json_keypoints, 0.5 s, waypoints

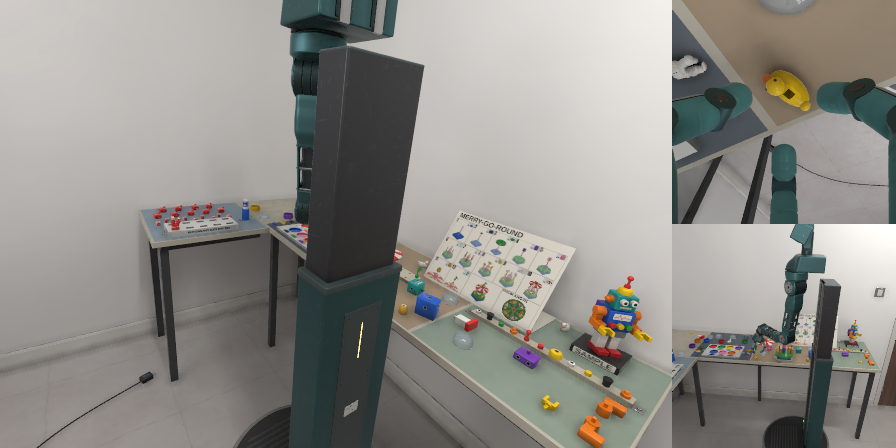R 341 -303 873, 10 -4 -99, -43 90 -7, 48, tips 0 -32 152, 28 16 152, -28 16 152. Base. Camera -635 488 1391, 73 -60 -32, -61 -79 9
{"arm": {"points": [329.0, -298.5, 992.0, 355.3, -333.4, 875.2, 326.0, -272.3, 870.1], "thumb": [0.0, -32.2, 152.4], "index": [28.4, 16.4, 151.9], "middle": [-27.7, 16.0, 151.9]}, "base": [0.0, 0.0, 0.000]}

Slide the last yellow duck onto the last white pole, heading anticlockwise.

{"arm": {"points": [335.2, -298.9, 979.9, 362.7, -333.9, 863.4, 333.1, -272.9, 858.0], "thumb": [0.0, -31.9, 152.3], "index": [28.4, 16.5, 151.9], "middle": [-27.9, 15.8, 151.8]}, "base": [-0.2, 0.0, 0.000]}
